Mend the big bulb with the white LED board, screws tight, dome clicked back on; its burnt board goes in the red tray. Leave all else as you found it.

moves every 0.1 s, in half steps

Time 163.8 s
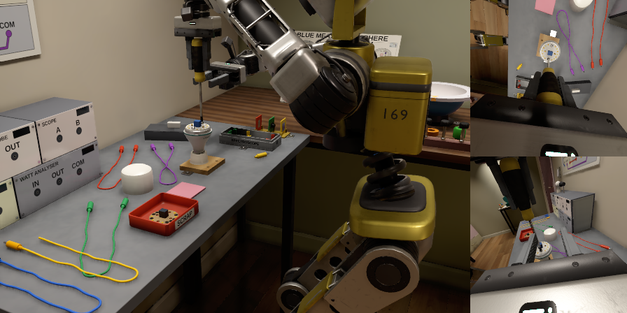C521 R476567571439509421421498561046e581553620 L476555554500600499411500546032e493501484

L500504500501582502500
L498502501500606500500
L498502501500610500500
L498502501500610500500
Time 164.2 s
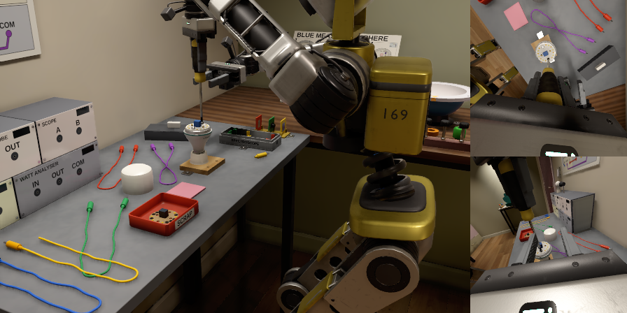C521 R476567571439509421421498561046e581553620 L476555554499600500469500595032e490504483

L498502501502608499500e488510497
L498502501502608499500
L501502502500610500500
L501502502501610502500
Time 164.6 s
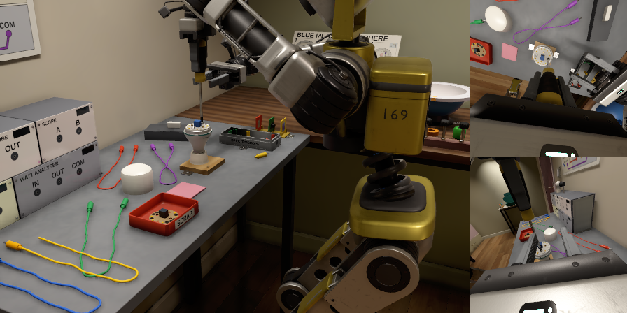C521 R476567571439509421421498561046e581554620 L476555554500600500548500588032e487506483

L500502500502608499500
L500502500502608499500
L501502502500610500500
L501502502500610500500
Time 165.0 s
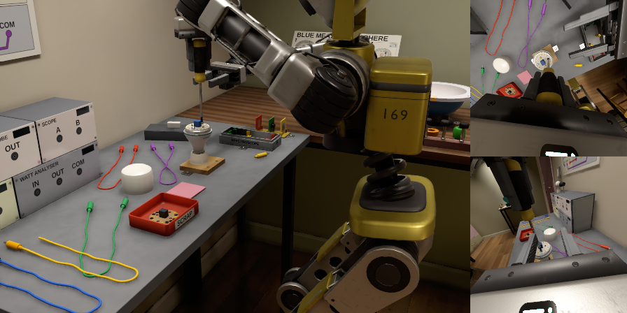C521 R476567571439509421421498561046e581554620 L476555554500600500597500526032e484510483

L500502500500610500500
L500502500502608499500
L500502500500608500500
L500502500500610500500e496508502
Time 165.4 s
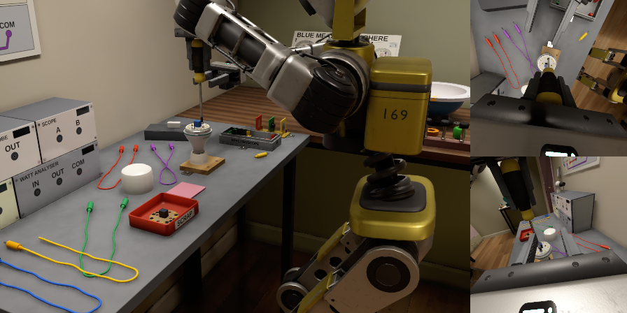C521 R476567571439509421421498561046e581554620 L476555554501600500585500448032e482513483

L500502500500610500500
L500502500500608500500
L500502500500608500500
L500502500500610500500
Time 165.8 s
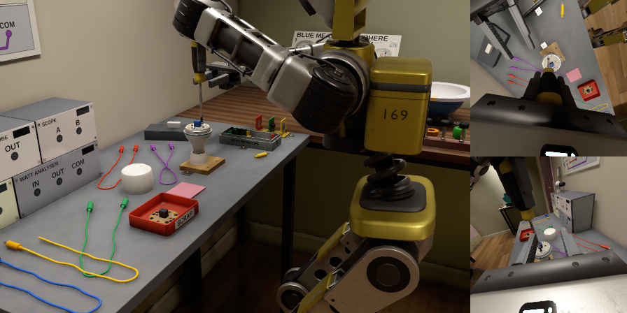C521 R476567571439509421421498561046e581554620 L476555554501600500530500405032e482515484

L500502500500610500500
L500502500500610500500
L499502498500610500500
L499502498500608500500
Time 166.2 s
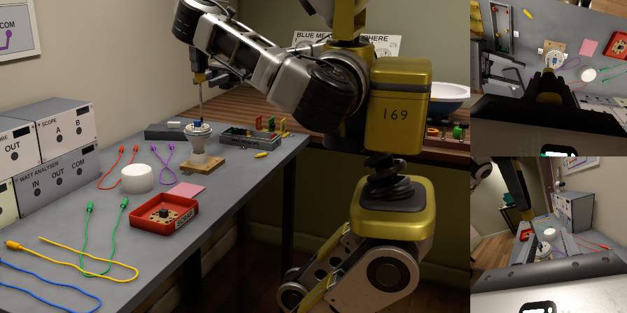C521 R476567571439509421421498561046e581554620 L476555554500600500442500418032e481518484

L498500501500598500500
L498494501500548500500
L500488500500488500500
L500488500501436502500
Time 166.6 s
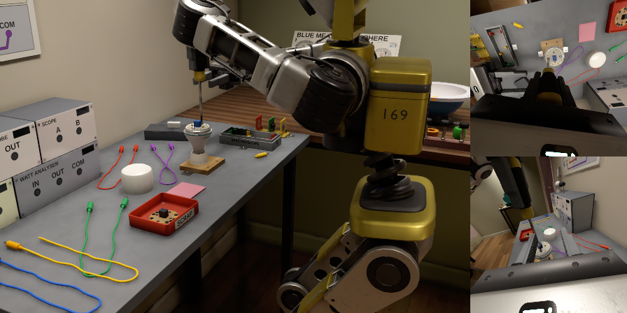C521 R476567571439509421421498561046e581554620 L476554553501600499428500431032e481518485

L500494500500404500500
L500498500500392500500e505484497
L500498500500390500500
L500498500500388500500
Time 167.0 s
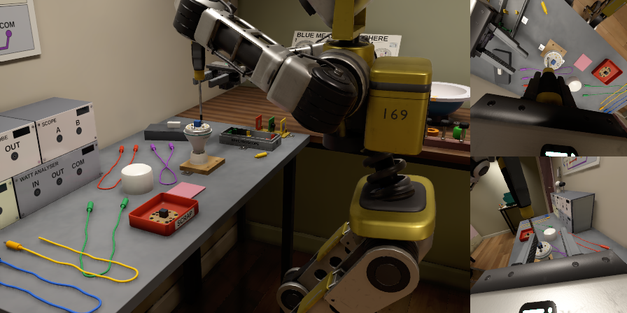C521 R476567571439509421421498561046e581553620 L476553554501600500499500400032e482515484

L500500500500388500500
L500500500500388500500
L500498500500388500500
L500498500500388500500
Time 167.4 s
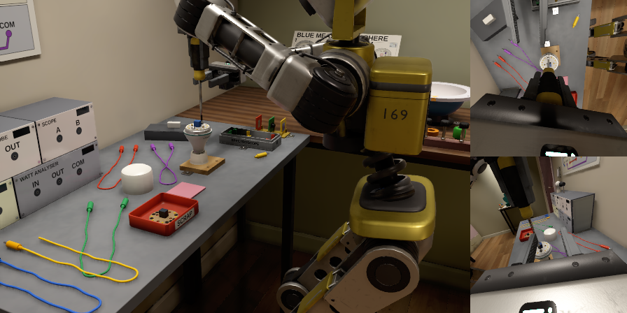C521 R476567571439509421421498561046e581554620 L476553554501600500574499433032e482514483

L500500500500388500500
L500500500500388500500e509482496
L500498500500388500500
L500498500500388500500
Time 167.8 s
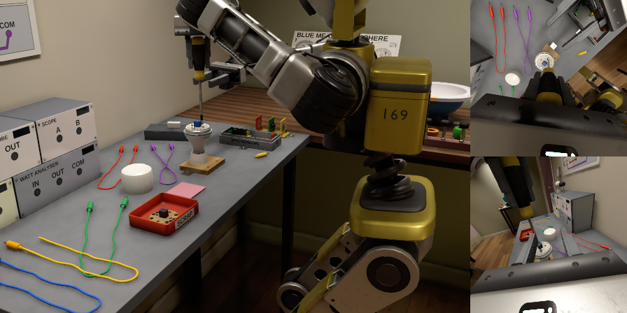C521 R476567571439509421421498561046e581554620 L476553554501600501600499499032e484510482

L500500500500390500500
L498500501498390501500
L500498500498388501500
L500498500500388500500
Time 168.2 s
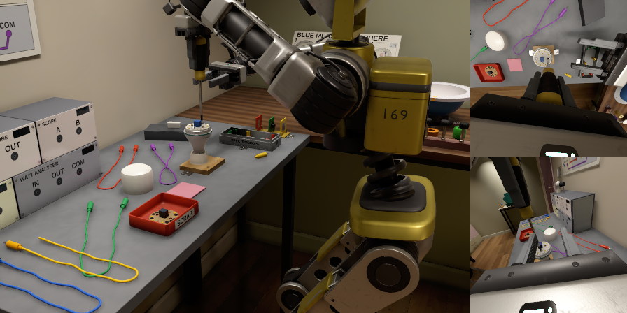C521 R476567571439509421421498561046e581554620 L476553554500600500560500580032e486508483

L500500500500388500500
L500500500500388500500e518482501
L500498500500388500500
L500498500500388500500
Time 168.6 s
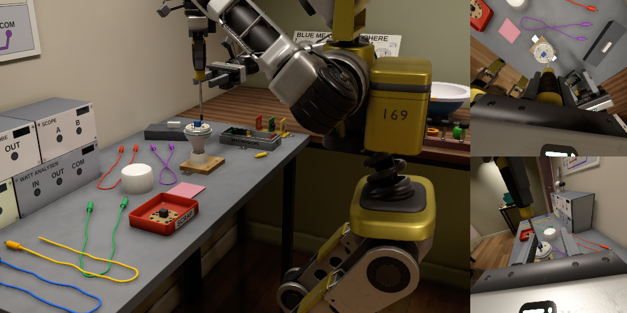C521 R476567571439509421421498561046e581554620 L476553554500600500481499598032e489504483

L499500498500394500500
L500506500498428501500
L502512499
L500510500500532500500
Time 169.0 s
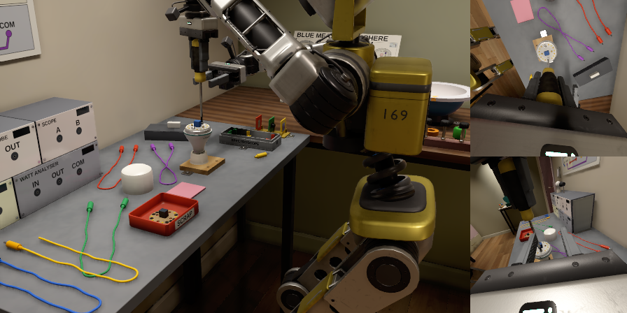C521 R476567571439509421421498561046e581554620 L476555554499600499445500583032e491503483

L498504501502582499500
L498502501500604500500
L499502503500606500500
L498502501500606500500
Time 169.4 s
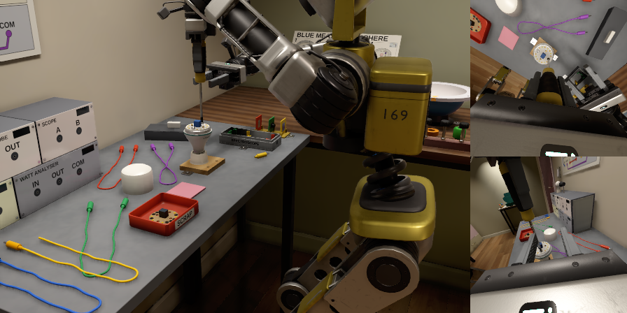C521 R476567571439509421421498561046e581554620 L476555554500600500517500599032e488506483

L500502500502606499500
L500502500502608499500e489508496
L501502502500608500500
L501502502500608500500
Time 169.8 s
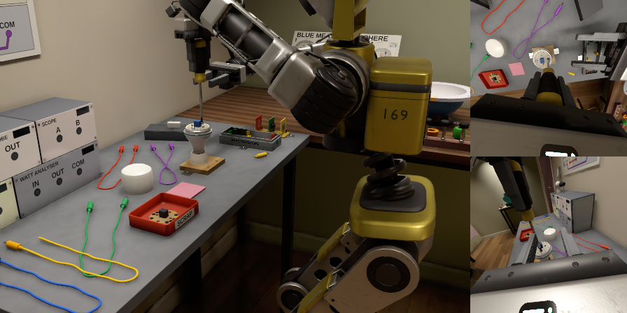C521 R476567571439509421421498561046e581554620 L476555554500600500582500557032e485508483

L500502500502606499500
L500502500502606499500
L500502500500608500500
L501502502500608500500
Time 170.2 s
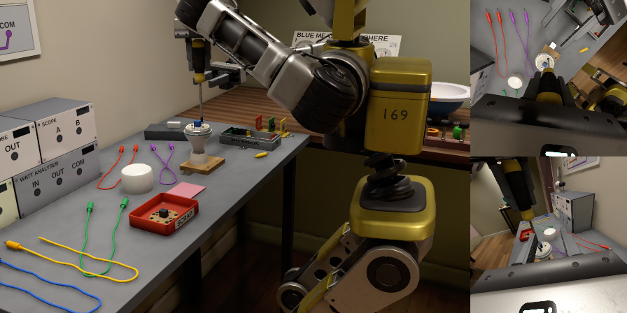C521 R476567571439509421421498561046e581554620 L476555554501600500598500480032e483512483

L500502500500606500500
L500502500502606499500
L500502500502608499500
L500502500500608500500
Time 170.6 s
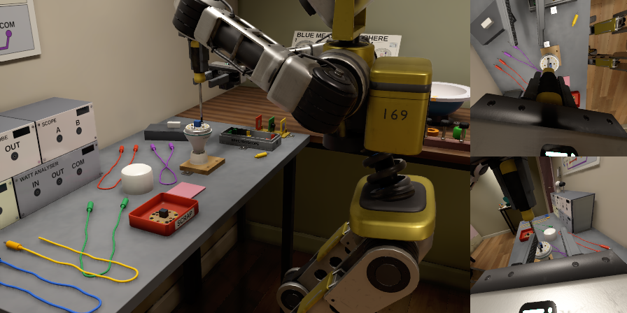C521 R476567571439509421421498561046e581554620 L476555554501600500554500416032e482515483

L500502500500606500500
L500502500500606500500
L500502500500608500500e498504501
L500502500500608500500
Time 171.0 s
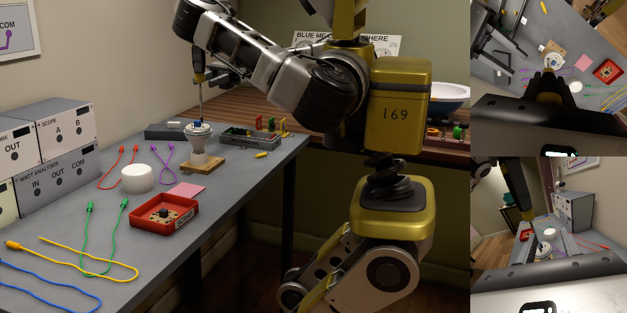C521 R476567571439509421421498561046e581553620 L476555554501600499478500402032e481517484

L499502498500608500500
L499502498500606500500
L499502498500600500500
L500502500500564500500
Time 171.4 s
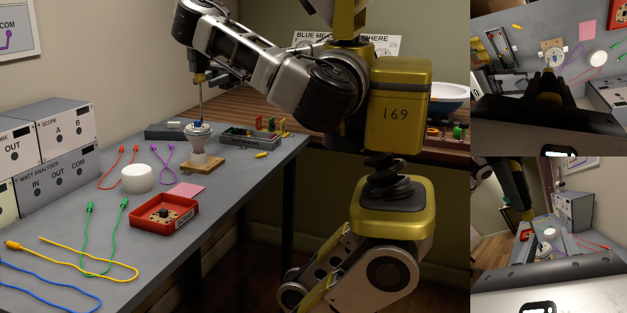C521 R476567571439509421421498561046e581553620 L476555553500600499418500443032e480518484

hold
hold
hold
L500494500500484500500
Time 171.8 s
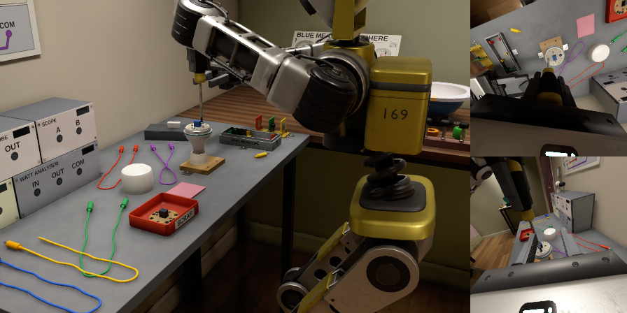C521 R476567571439509421421498561046e581553620 L476555553500600499416500445032e480519484

L500488500500462500500
L500488500500430500500
L500494500500404500500
L500498500500392500500
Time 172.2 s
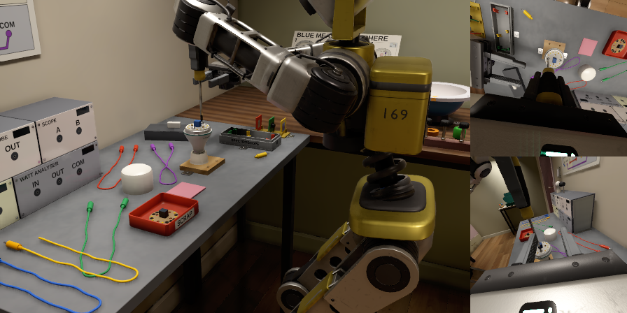C521 R476567571439509421421498561046e581553620 L476554554501600499459500409032e481517484

L500500500500388500500
L500500500500388500500
L498498501500388500500e507484497
L500498500500388500500
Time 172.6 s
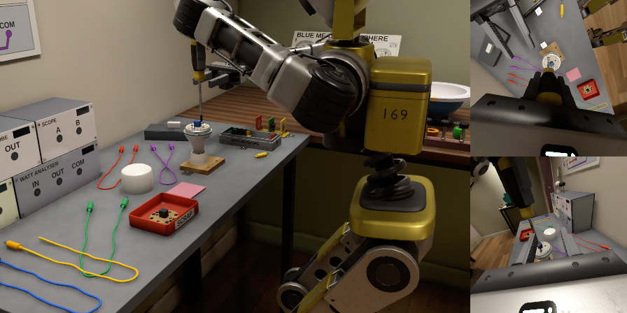C521 R476567571439509421421498561046e581553620 L476554554501600500540499408032e482515484

L500498500500388500500
L500498500500388500500
L500500500500388500500
L500500500500388500500
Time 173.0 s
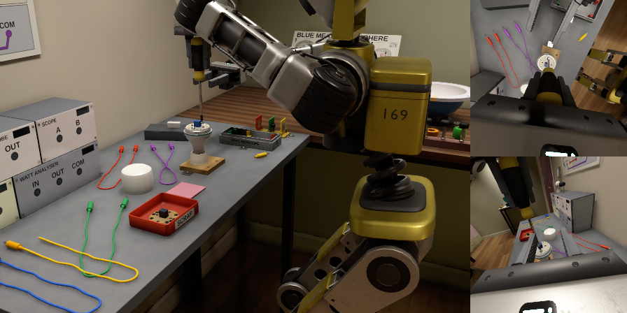C521 R476567571439509421421498561046e581554620 L476554554501600501591499459032e483512483

L500498500500388500500
L498498501500388500500
L500500500500388500500e513480499
L500500500498388501500
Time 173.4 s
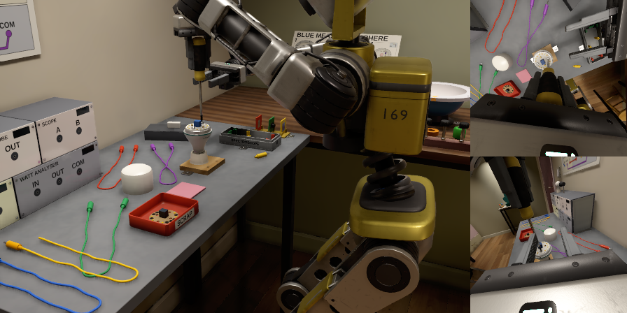C521 R476567571439509421421498561046e581554620 L476554554500600501587499549032e484509482

L500498500498390501500
L500498500500390500500
L500498500500388500500
L500500500500388500500
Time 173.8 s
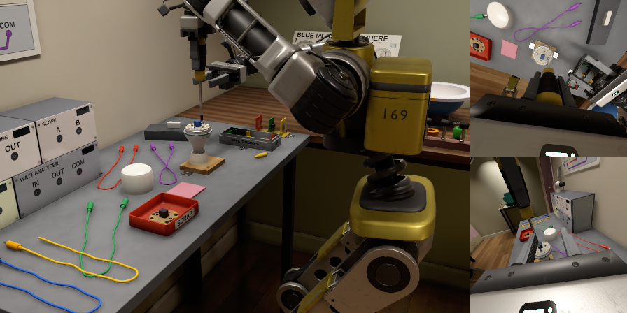C521 R476567571439509421421498561046e581554620 L476554554500600500522500597032e487506483

L500500500500388500500
L500500500500388500500
L500500500498394501500
L500506500500428500500
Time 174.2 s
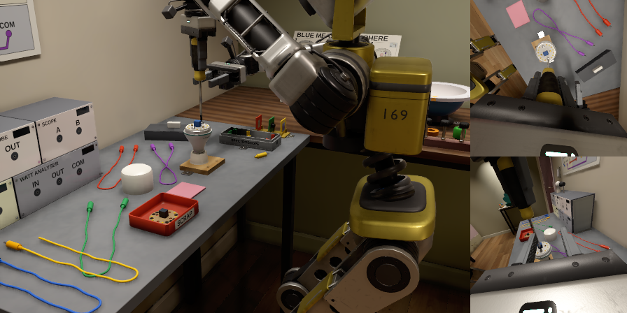C521 R476567571439509421421498561046e581554620 L476554554499600500447500585032e490504483

L500512500
L499510498500532500500
L500504500500582500500e492506497
L498502501500604500500
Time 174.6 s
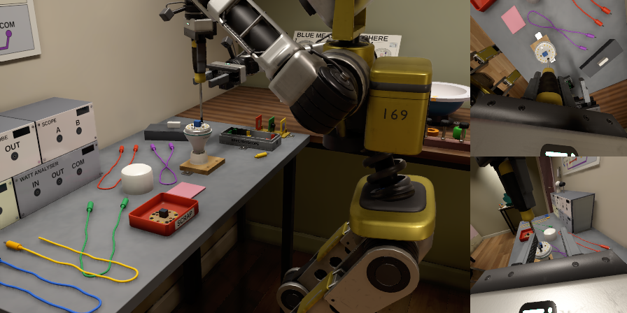C521 R476567571439509421421498561046e581554620 L476555554499600500477500597032e489504483

L498502501500608500500
L498502501500606500500
L498502501500606500500
L500502500500608500500
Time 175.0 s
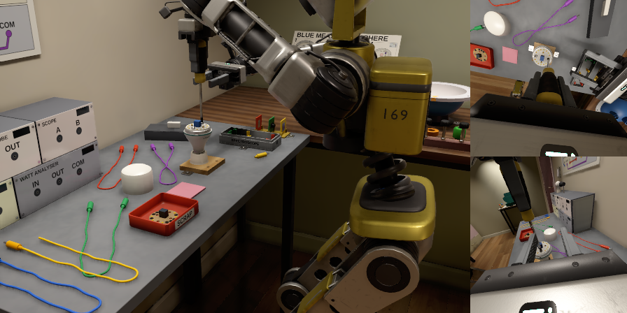C521 R476567571439509421421498561046e581554620 L476555554500600500554500584032e486507483

L500502500500608500500
L500502500500606500500
L500502500500606500500
L500502500500608500500
